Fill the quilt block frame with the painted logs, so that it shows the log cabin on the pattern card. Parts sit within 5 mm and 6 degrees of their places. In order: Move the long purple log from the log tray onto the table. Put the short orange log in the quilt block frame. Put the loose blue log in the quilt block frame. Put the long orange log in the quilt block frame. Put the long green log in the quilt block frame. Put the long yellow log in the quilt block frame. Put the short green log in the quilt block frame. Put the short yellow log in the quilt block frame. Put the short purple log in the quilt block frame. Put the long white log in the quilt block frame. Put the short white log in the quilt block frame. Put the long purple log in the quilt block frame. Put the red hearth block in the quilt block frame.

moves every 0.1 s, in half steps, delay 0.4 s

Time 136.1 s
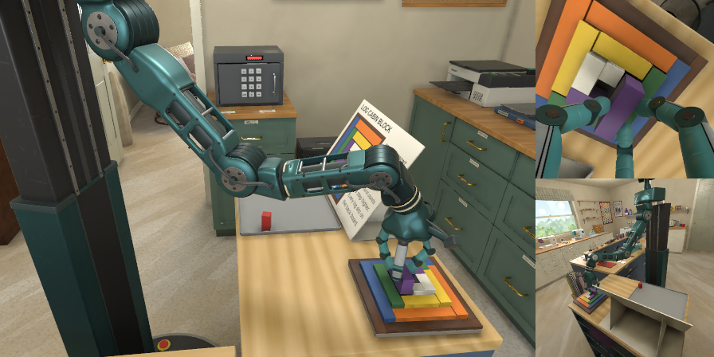C527 R566626393501600499400501493028t500473653i518510652m484509652e486579412

R498512499t500504499i500498500m501498500
R498510499t500501500i500499500m500499500
Rt500499500i501500500m499500500
Rt500499500i501501500
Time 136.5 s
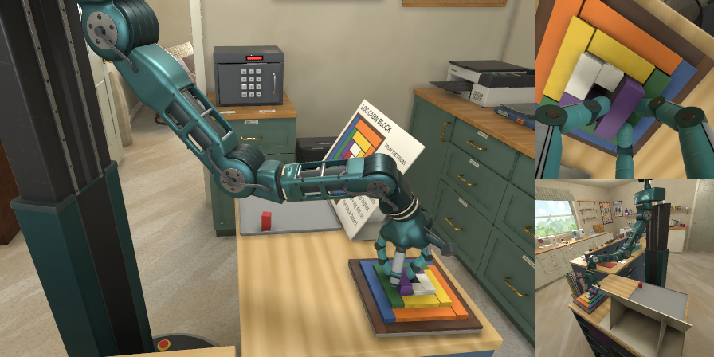C527 R566630393501600499400501493027t500473653i518510652m484509652e485579412

R500500500t500498500i502501500m498501500
R500498500t500498500i503502500m497502500
R500496500t500495499i506504500m492505500
Rt500495499i508504500m489506500
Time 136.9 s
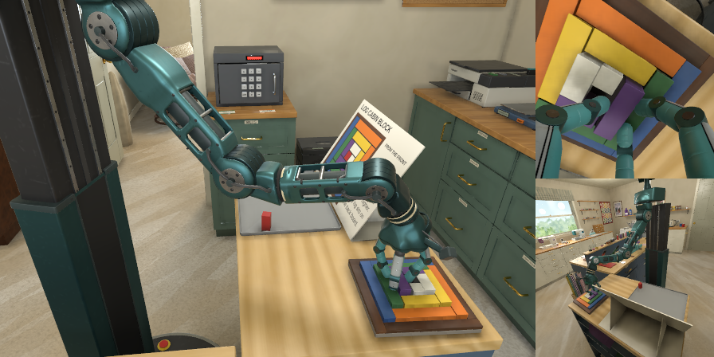C527 R566632393501600499400501493029t500472653i518511652m484509652e485580412

Rt500498499
hold
Rt500501500
R500496500
